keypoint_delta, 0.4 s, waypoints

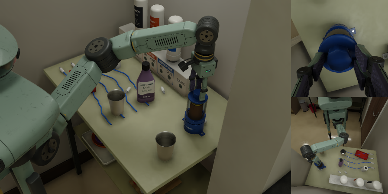R 192 776 894, 0 100 0, -31 0 95, 48. Base. Camera 963, 0 67 74, 100 0 0

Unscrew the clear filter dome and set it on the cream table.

R500500501480500535522500460 B500500500
